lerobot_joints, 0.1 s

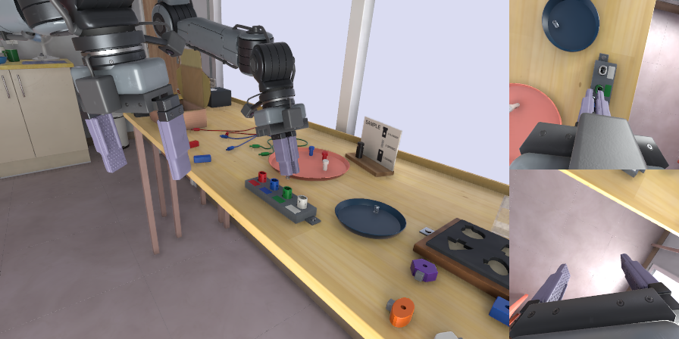R joints 4 -7 -37 94 15 -97 78, 385 39 164, 2 12 -99, 82 56 8, 94. L joints -25 2 15 107 -26 -61 13, 339 323 72, 34 0 -94, 0 -100 0, 8. Torso joints 621. Base. Camera 752 -43 312, -75 52 -41, 56 83 1
{"right_j1.pos": 3.6, "right_j2.pos": -6.7, "right_j3.pos": -37.5, "right_j4.pos": 94.5, "right_j5.pos": 14.9, "right_j6.pos": -96.5, "right_j7.pos": 78.3, "right_grip.pos": 100, "left_j1.pos": -25.0, "left_j2.pos": 2.1, "left_j3.pos": 15.2, "left_j4.pos": 107.1, "left_j5.pos": -25.6, "left_j6.pos": -60.9, "left_j7.pos": 13.3, "left_grip.pos": 8, "t1.pos": 621.2, "forward.pos": 0.0, "left.pos": 0.0, "turn_left.pos": 0.0}

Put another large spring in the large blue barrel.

{"right_j1.pos": 3.7, "right_j2.pos": -6.7, "right_j3.pos": -37.5, "right_j4.pos": 94.5, "right_j5.pos": 14.9, "right_j6.pos": -96.5, "right_j7.pos": 78.3, "right_grip.pos": 100, "left_j1.pos": -29.2, "left_j2.pos": 1.9, "left_j3.pos": 13.9, "left_j4.pos": 110.0, "left_j5.pos": -23.7, "left_j6.pos": -59.6, "left_j7.pos": 12.9, "left_grip.pos": 7, "t1.pos": 621.2, "forward.pos": -0.1, "left.pos": 0.1, "turn_left.pos": 0.0}
